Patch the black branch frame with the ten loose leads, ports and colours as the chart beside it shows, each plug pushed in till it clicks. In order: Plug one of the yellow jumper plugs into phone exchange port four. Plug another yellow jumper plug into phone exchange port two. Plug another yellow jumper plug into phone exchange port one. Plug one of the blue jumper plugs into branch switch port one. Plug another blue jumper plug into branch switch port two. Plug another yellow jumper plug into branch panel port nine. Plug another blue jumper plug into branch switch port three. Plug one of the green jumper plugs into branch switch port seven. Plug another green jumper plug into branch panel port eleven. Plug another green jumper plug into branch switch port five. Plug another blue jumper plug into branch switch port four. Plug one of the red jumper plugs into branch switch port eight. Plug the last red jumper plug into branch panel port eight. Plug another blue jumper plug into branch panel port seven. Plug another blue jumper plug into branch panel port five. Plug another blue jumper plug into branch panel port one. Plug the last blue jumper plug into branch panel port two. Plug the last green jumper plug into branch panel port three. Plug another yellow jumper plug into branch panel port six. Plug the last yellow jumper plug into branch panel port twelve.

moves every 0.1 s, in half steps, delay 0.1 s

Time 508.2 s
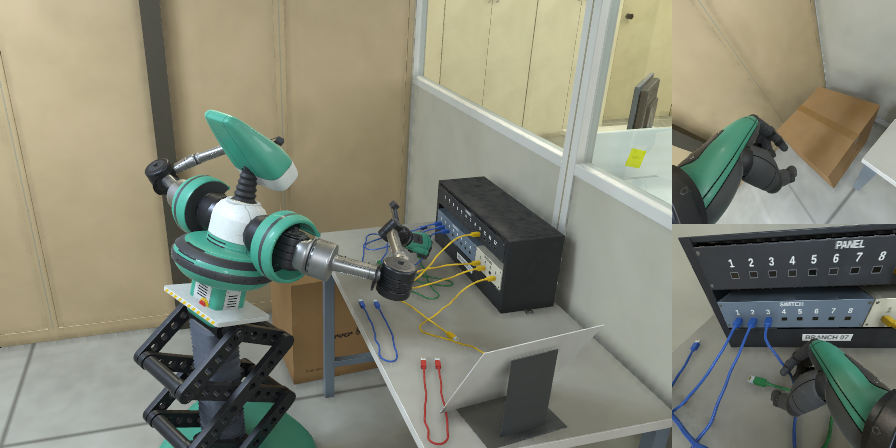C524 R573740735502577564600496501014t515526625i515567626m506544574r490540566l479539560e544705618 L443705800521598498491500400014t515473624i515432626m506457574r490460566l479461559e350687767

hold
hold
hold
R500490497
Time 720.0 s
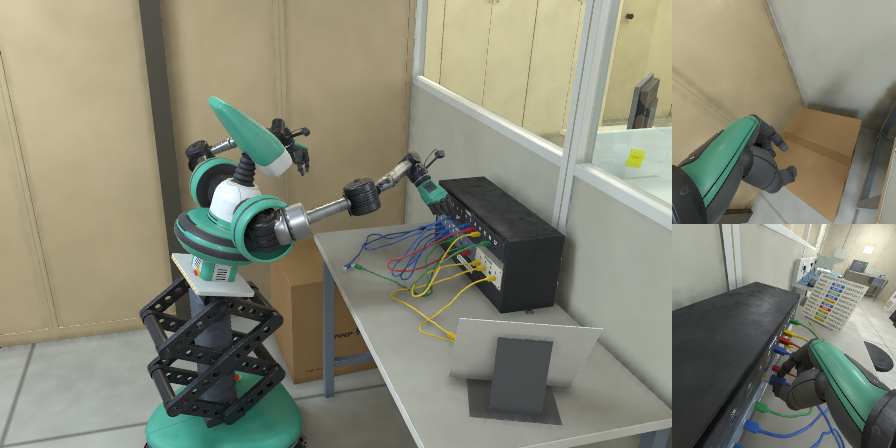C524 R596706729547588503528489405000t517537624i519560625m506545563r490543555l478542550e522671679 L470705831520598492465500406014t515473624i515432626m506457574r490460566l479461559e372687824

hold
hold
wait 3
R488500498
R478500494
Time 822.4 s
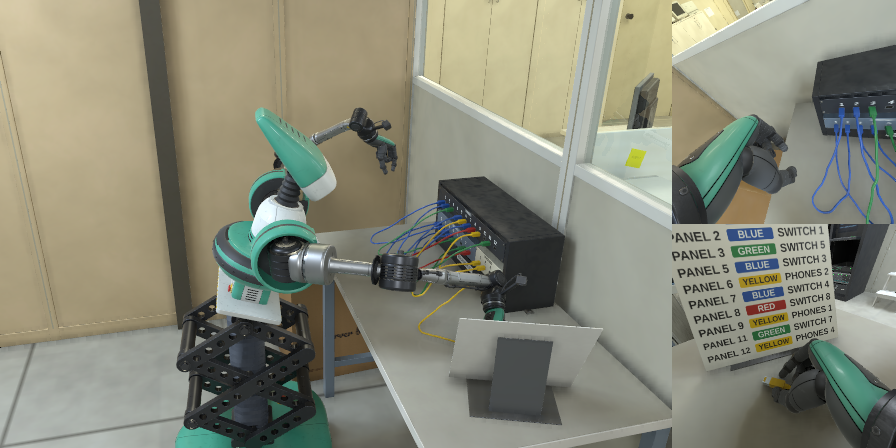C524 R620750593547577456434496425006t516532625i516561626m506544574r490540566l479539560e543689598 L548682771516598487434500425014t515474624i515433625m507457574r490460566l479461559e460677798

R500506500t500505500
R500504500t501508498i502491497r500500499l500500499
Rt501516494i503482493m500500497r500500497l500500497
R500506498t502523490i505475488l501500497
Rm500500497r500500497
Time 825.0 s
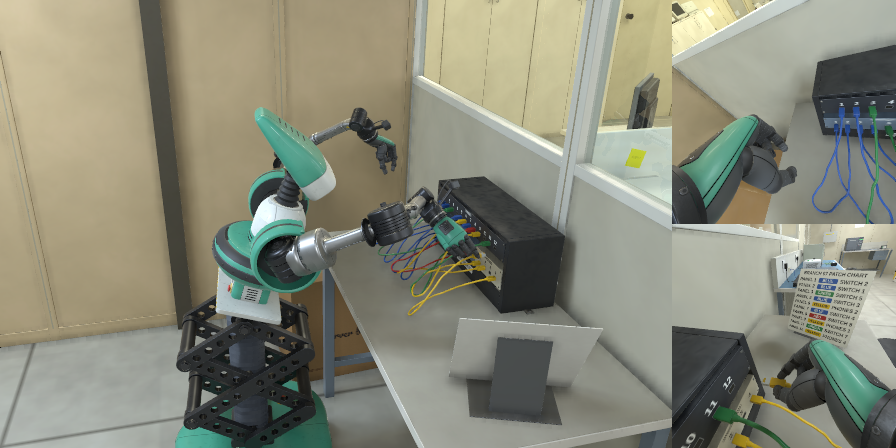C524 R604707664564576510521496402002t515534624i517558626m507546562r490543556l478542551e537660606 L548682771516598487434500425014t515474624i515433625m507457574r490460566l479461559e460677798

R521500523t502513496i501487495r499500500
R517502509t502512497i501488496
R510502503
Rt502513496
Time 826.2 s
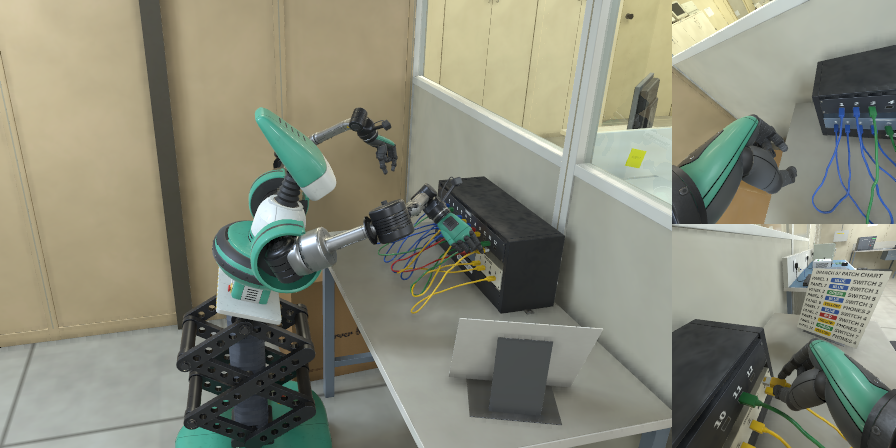C524 R608707669563576513524496403002t515535625i516558626m507545562r490543556l478542551e538660611 L548682771516598487434500425014t515474624i515433625m507457574r490460566l479461559e460677798

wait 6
R502498500
R513494506497504508500
R523492512494508513500
R518494513496506512500
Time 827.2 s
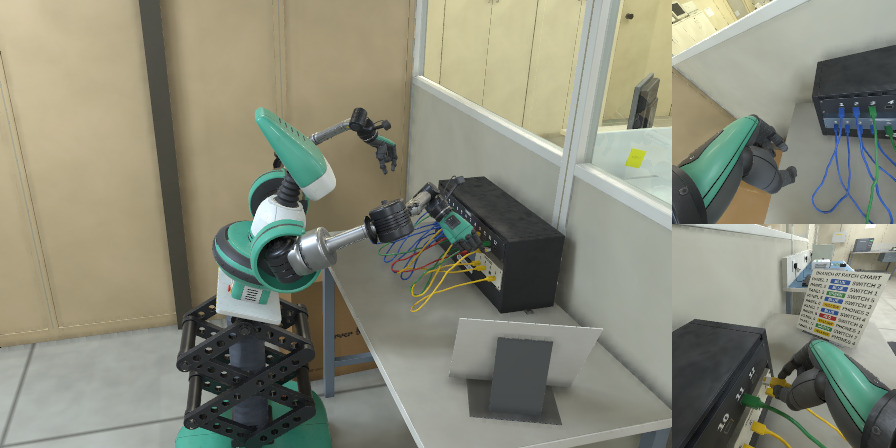C524 R610706670561579510523495403002t515535625i516558626m507545562r490543556l478542551e538661613 L548682771516598487434500425014t515474624i515433625m507457574r490460566l479461559e460677798

R507496505t503513496i503486495
Rt503512496i502487495
hold
hold
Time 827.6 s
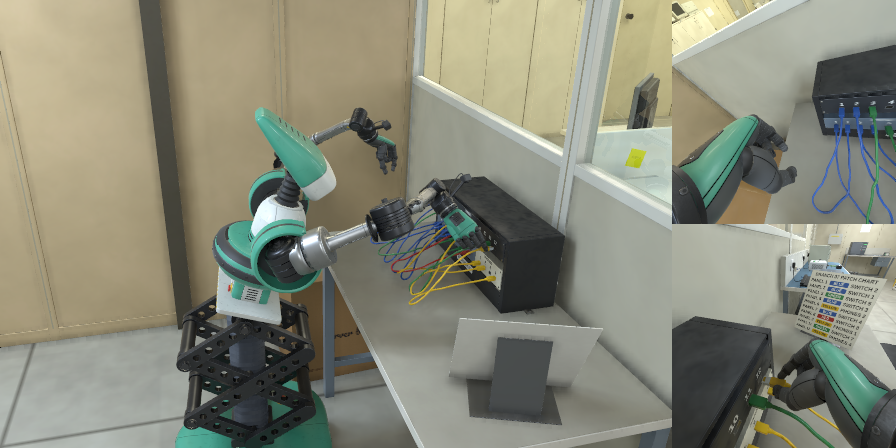C524 R611706671558581508521495402003t516534625i516558626m507545562r490543556l478542551e539661617 L548682771516598487434500425014t515474624i515433625m507457574r490460566l479461559e460677798

hold
hold
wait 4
R502500500500498502500
R504500503
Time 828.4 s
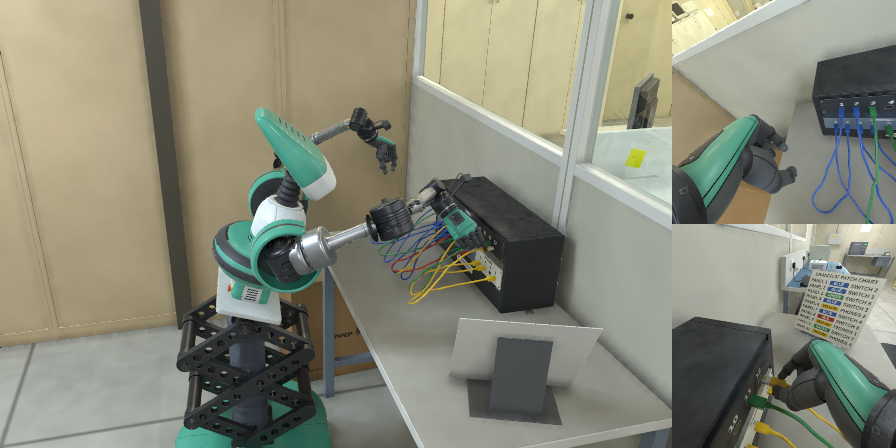C524 R611706671559581508521495402003t516534625i516558626m507545562r490543556l478542551e539661617 L548682771516598487434500425014t515474624i515433625m507457574r490460566l479461559e460677798

R506500503500498502500
R508498503
R508498501
R510500502
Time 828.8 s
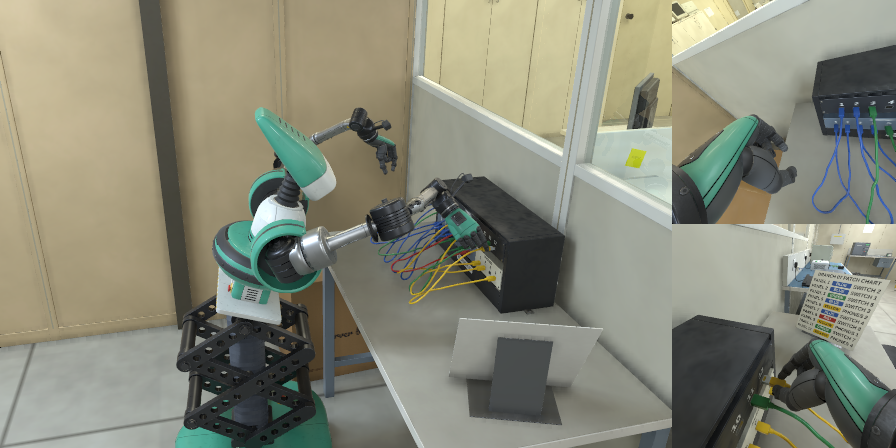C524 R612706671557581509523495403003t516534625i516558626m507545562r490543556l478542551e539661618 L548682771516598487434500425014t515474624i515433625m507457574r490460566l479461559e460677798

R510500504
R508498503
R506498501t501513496i502487496
Rt502516495i503484494
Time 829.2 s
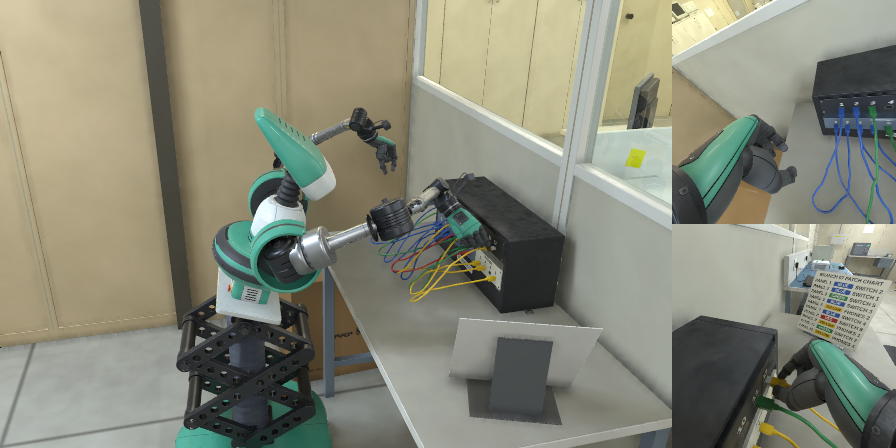C524 R614705672557582509523495403003t516534624i516558626m507545562r490543556l478542551e539662619 L548682771516598487434500425014t515474624i515433625m507457574r490460566l479461559e460677798

R504502501t502518494i503482493
Rt503520493i504479492
Rt503522491i504477490
Rt504523491i504476489
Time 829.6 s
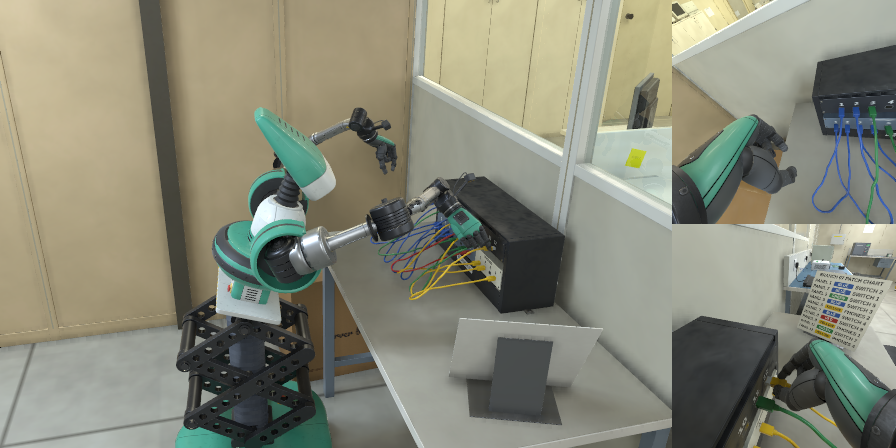C524 R614705672557582509523495403002t515535624i517558626m507545562r490543556l478542551e539662619 L548682771516598487434500425014t515474624i515433625m507457574r490460566l479461559e460677798

R510502503504502501500t504529487i503468483m500500501
R515504506506506501500t504530486i504467482
R519504509506508501500
R521502509506510499500t506530486i507468483
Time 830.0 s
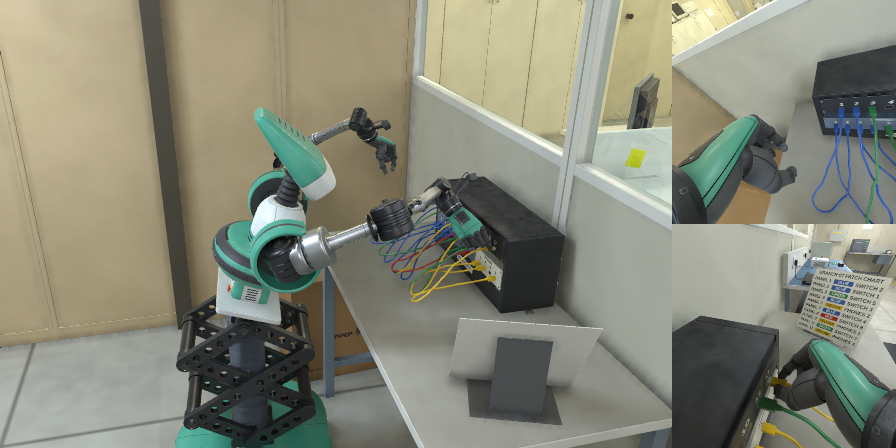C524 R615706672557582509520497402001t514536624i516558626m507545563r490543556l478542551e539663620 L548682771516598487434500425014t515474624i515433625m507457574r490460566l479461559e460677798

R524504512508510499500
R526506512508508501500t506530486i507467483
R527508510506506501500
R523508510
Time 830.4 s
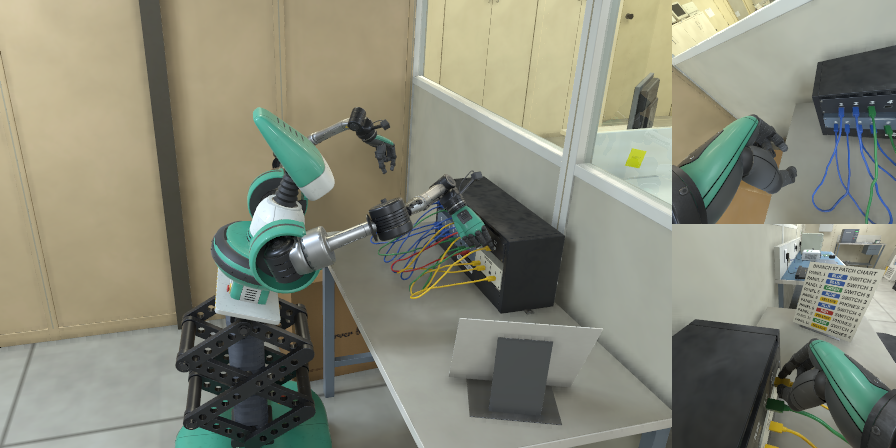C524 R617705673557582509513502401000t510538623i515560626m507545563r490543556l478542551e540665624 L547681771516598487434501425014t515474624i515433625m507457574r490460566l479461559e460677798

R519506509502502498500
R517506507502500498500
hold
hold
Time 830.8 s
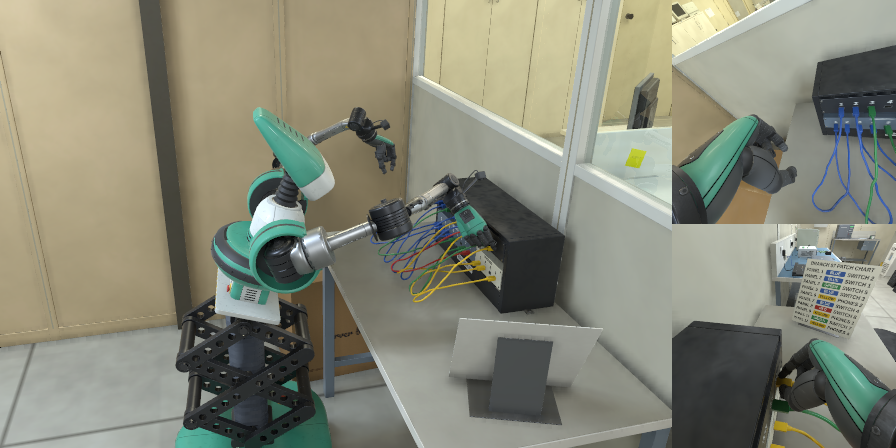C524 R618705673557582509510503401000t507539622i515560626m507546563r490543556l478542551e540666626 L547681771516598487434501425014t515474624i515433625m507457574r490460566l479461559e460677798

hold
R505508505t507515495i504480493
R498508502t500501500i500498500
R498508502t499499500i499501500
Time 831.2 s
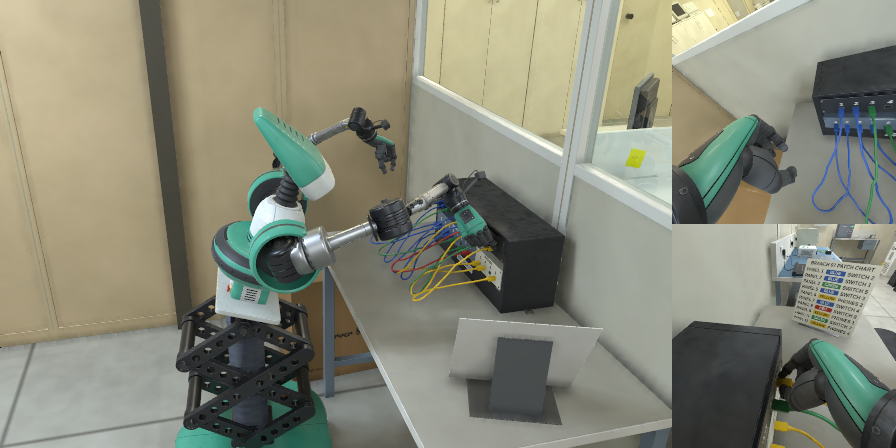C524 R618706673557582509510503401000t507539622i516560626m507546563r490543556l478542551e540665626 L547681771516598487434501425014t515474624i515433625m507457574r490460566l479461559e460677798

Rt499499500i499501500
Rt500498499i500501499
Rt500497500i500501499
Rt503491501i499503499m500500502r500499502l500499501
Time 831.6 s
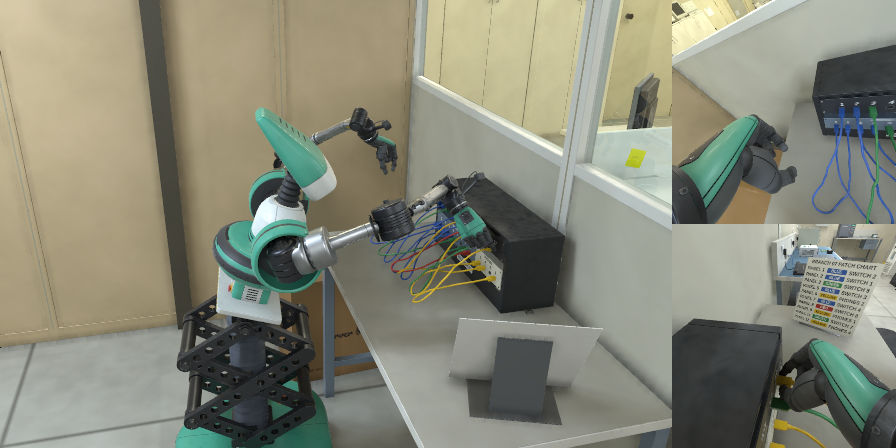C524 R618707674557581509511504401002t507538622i515564627m507546563r490543556l478542551e540665625 L548682771516598487434500425014t515474624i515433625m507457574r490460566l479461559e460677798

Rt506489502i499503498m500497505r500498506l501498505
Rt508490503i500499500m500499504r500499504l500499504
Rt507487503i500501500m500499507l501498504
Rt505488502i500499500r501498504l501499504
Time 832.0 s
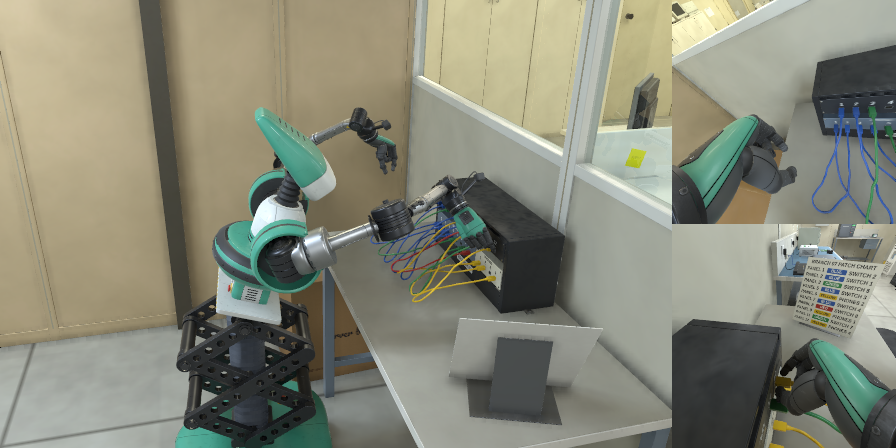C524 R618706673557581509511504401007t513533623i515566625m507543567r490541560l478540554e540665624 L548682771516598487434500425014t515474624i515433625m507457574r490460566l479461559e460677798

Rt505487502m500500505l501499504
Rt504487502
Rt504487502m499500502r500500502
Rt504487502l500500501
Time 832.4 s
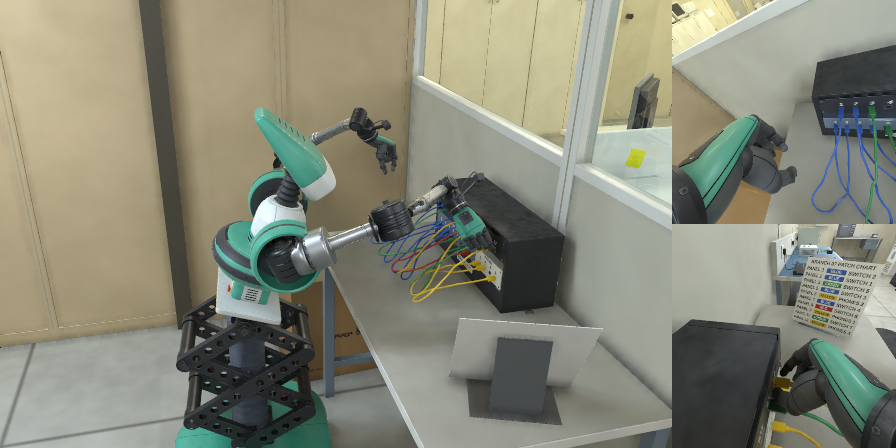C524 R617706673557582509511504401009t515530623i515565625m507543573r491539564l479539559e540665624 L548682771516598487434501425014t515474624i515433625m507457574r490460566l479461559e460677798

Rt504486502
R499496506r499501501
R493488505t504485502
R486478502
R479466495502500500500t502487502
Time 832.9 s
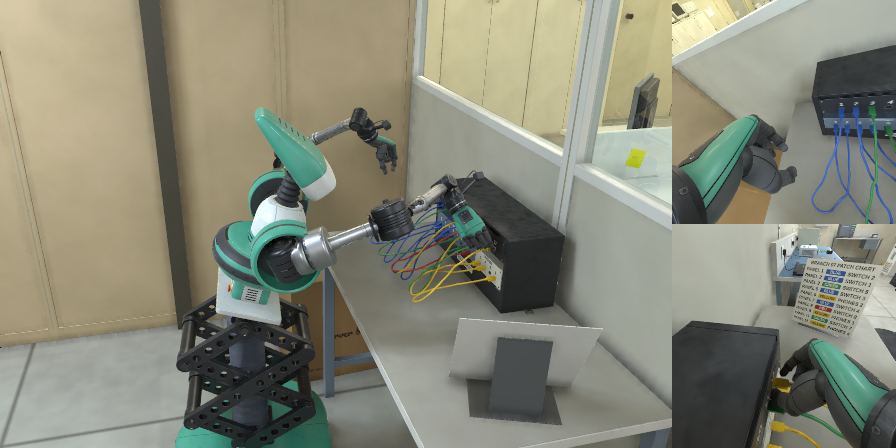C524 R617705673557581509511504401012t518527624i515565625m506543574r490540566l479539560e540664624 L548682771516598487434500425014t515474624i515433625m507457574r490460566l479461559e460677798

R472456473504500503500
R472452445506502503500t497502500i500502500
R477456413510502504500t497503499i500508500
R483460390511504506500t497498498i500513500
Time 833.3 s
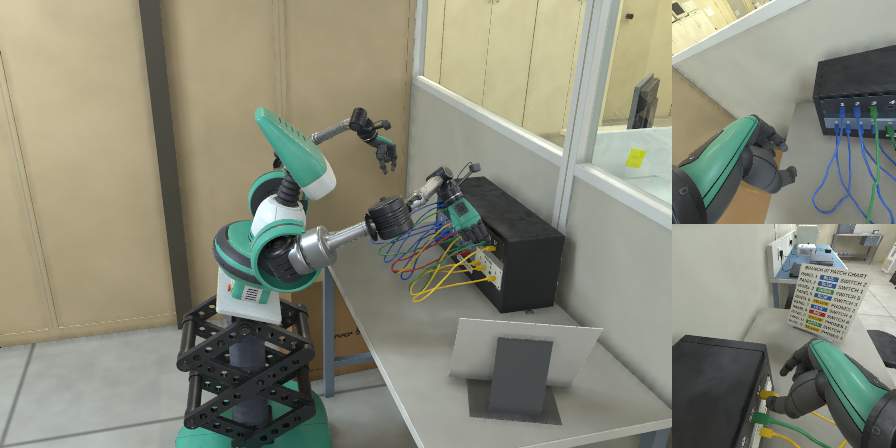C524 R611696666556582512511507401023t517517626i515566625m506543574r490540566l479539560e538660616 L548682772516598486434500425014t515474624i515433625m507457574r490460566l479461559e460677798

R487464375513504508500t498493499i500514500
R488466371513504508500
R491474401511502506500
R495488453
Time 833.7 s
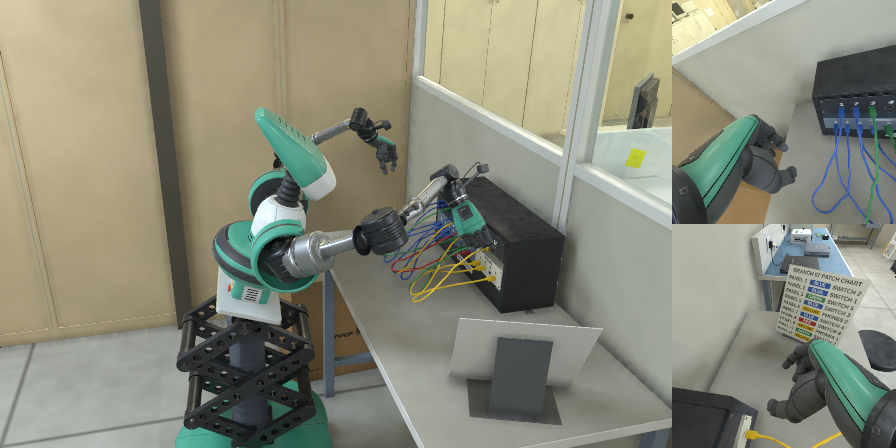C524 R609689640553583518508516402035t515512625i515581625m506543574r490540566l479539560e532658592 L548682771516598487434500425014t515474624i515433625m507457574r490460566l479461559e460677798

R499498492i500501500 L500500502
hold
hold
hold
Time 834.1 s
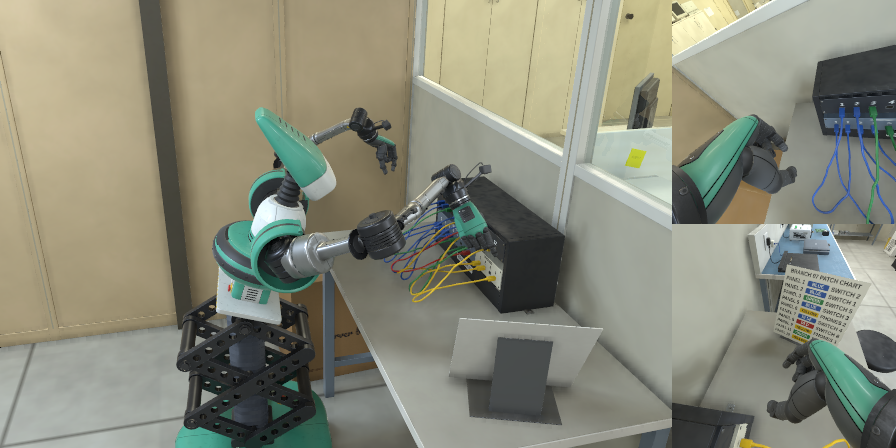C524 R608688638553583519508518402037t515511625i515582625m506543574r490540566l479539560e530658587 L548682772516598487434500425014t515474624i515433625m507457574r490460566l479461559e460677798

hold
R498500498
R500500498
R500498498
hold
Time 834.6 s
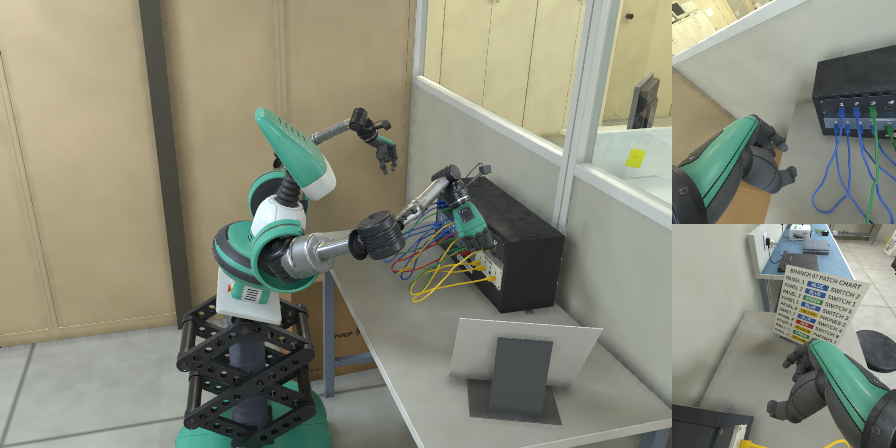C524 R608688637553583519508518402037t515511625i515582625m506543574r490540566l479539560e530658587 L548682771516598487434500425014t515474624i515433625m507457574r490460566l479461559e460677798

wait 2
Rt500497501i500504501m500500506r500500501
Rt500490501i502511501m499505524r500499515l501498506
Rt500482500i505519500m498530545r499512541l501502528
Rt500481498i503517498m499554543r495548553l497528547
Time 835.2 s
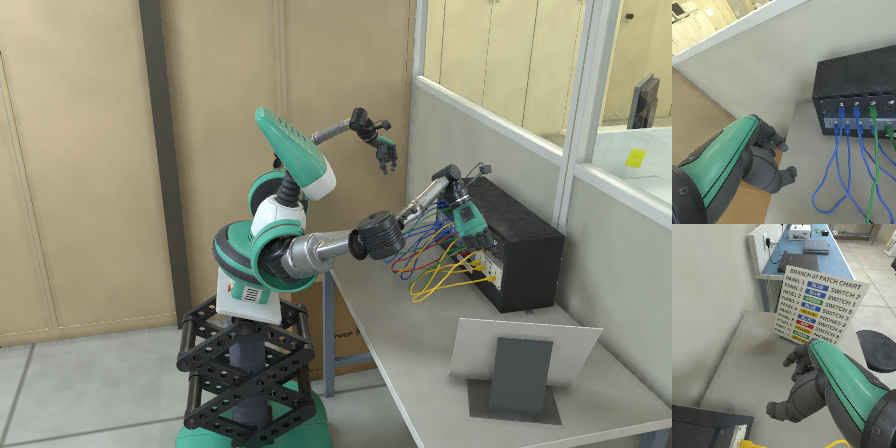C524 R608688637553583519508518402043t515507625i516587626m505543583r490539570l479538561e530658587 L548682771516598487434500425014t515474624i515433625m507457574r490460566l479461559e460677798

Rt500487497i502508498m502555525r498565538l492557538
Ri502504499m499531507r499553513l492557516
Rm499516500r501521499l496540495
Rr501508498l500514494
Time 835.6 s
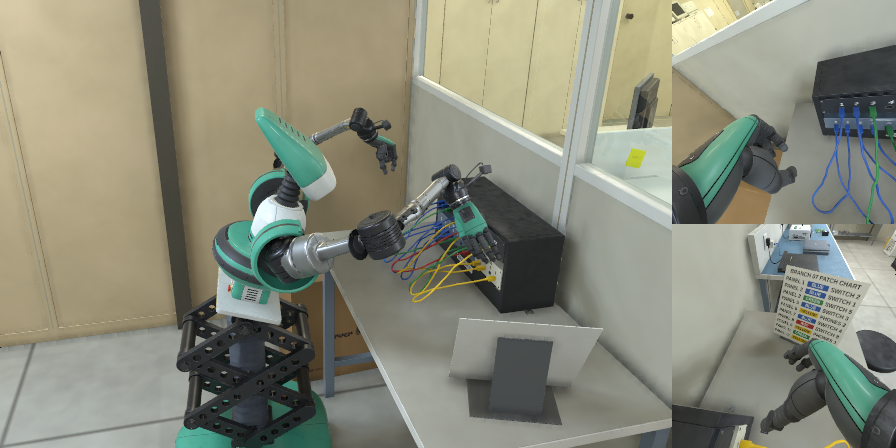C524 R608688637553583519508518402096t515489623i520601626m506599626r487599623l472587609e530658587 L548682771516598487434500425014t515474624i515433625m507457574r490460566l479461559e460677798

Rl501507496
R497492469504502501500t500511502i500494501m500494500r500495500l501494503e485496477
R490480418508504503500t500517502i500488501m500488500r500487500l500490504
R485468376513504506500t500516501i500489500r500488500l500489504
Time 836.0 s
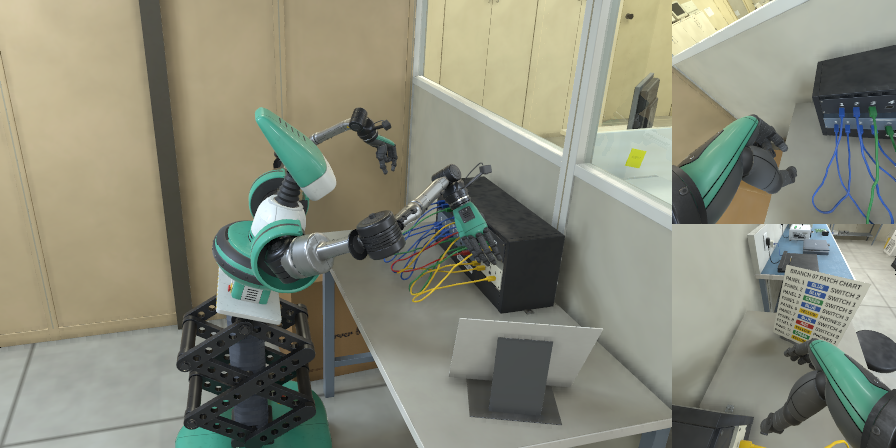C524 R608688636553583520507518402096t515490623i521603625m504605626r488604621l473599605e529658585 L548682772516598487434500425014t515474624i515433625m507457574r490460566l479461559e460677798

R485464362515504506500t500511500i500493499m500489500r500488500l500490502
R486466364515502506500t500504500i500493499m500489500r500489500
R488466371513502506500t500505500i500490500m500489500r500495500
R488466371513504506500t501510499i500497500m500501499l500503500
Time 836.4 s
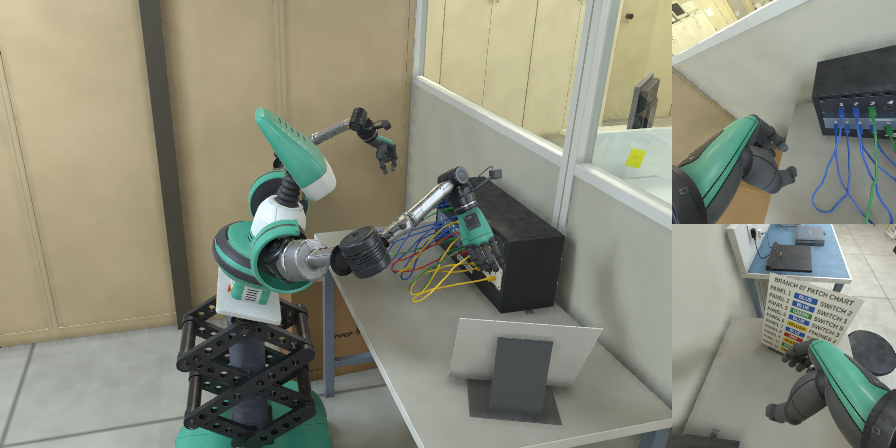C524 R605681609550582527504528404068t515507624i521590625m504590626r488587622l473585609e519662569 L548682771516598487434500425014t515474624i515433625m507457574r490460566l479461559e460677798

R488466369513504506500t500501500i500499500m500499500r500498500l500499500e459512461
R488466367513504506500t500502500i500498500m500498500l500499500
R488466369513504506500t500511499i500491499m500492499
R490466369513504506500t500499500i500498500m500498500
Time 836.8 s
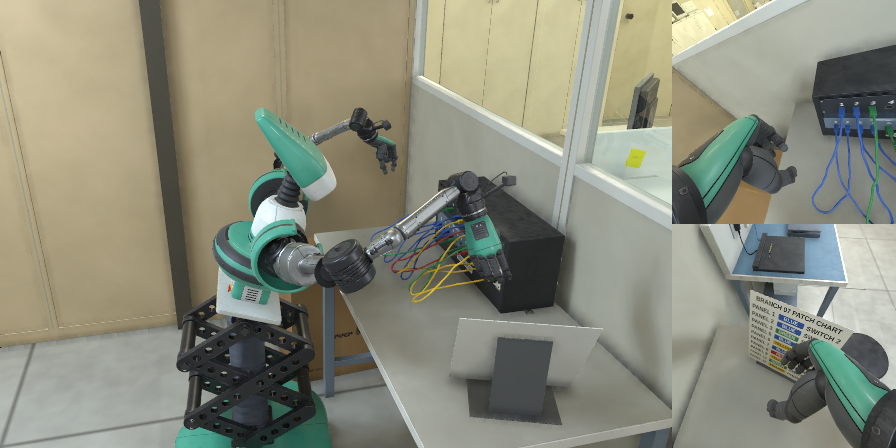C524 R603674582547582534501538408059t515512624i521585625m504586626r488584621l473585609e511665560 L548682771516598487434500425014t515474624i515433625m507457574r490460566l479461559e460677798

R490466369513504506500t500497500m500499500
R489466373513504506500i500503500
R488468379513504506500
R489478387512504504500
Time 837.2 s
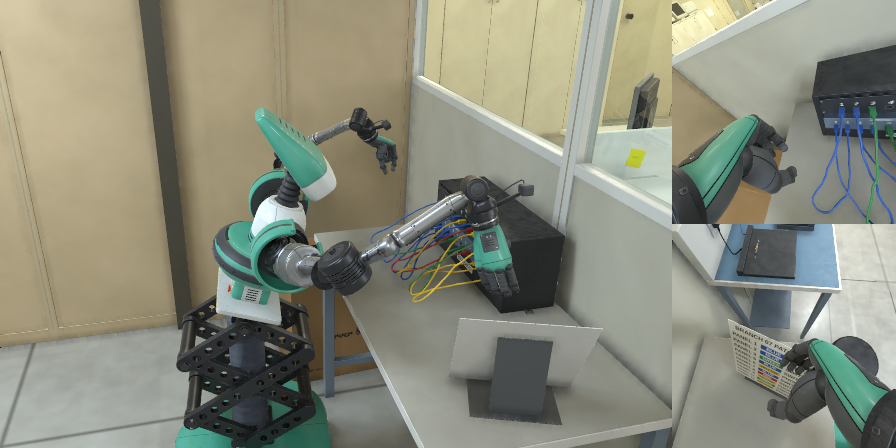C524 R601667555544580542497548412055t515512624i521582625m504582625r488583621l472585609e509665559 L548682771516598487434500425014t515474624i515433625m507457574r490460566l479461559e460677798

R491498401512506504500
R494522422511506506500
R495546451511504506500
R500556474508504503500
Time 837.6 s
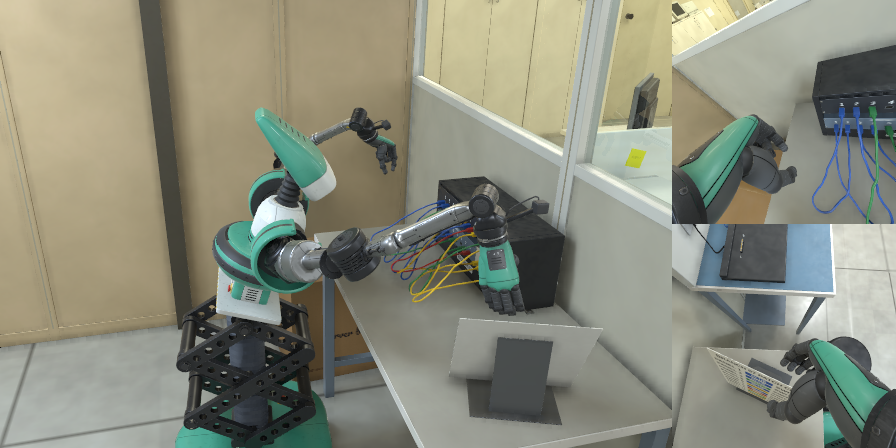C524 R598666535542577549493556418056t515512624i521582625m504582625r488583621l472585609e515660566 L548682771516598487434500425014t515474624i515433625m507457574r490460566l479461559e460677798

R500550490506504501500
R498534498504502501500
R498516502
hold
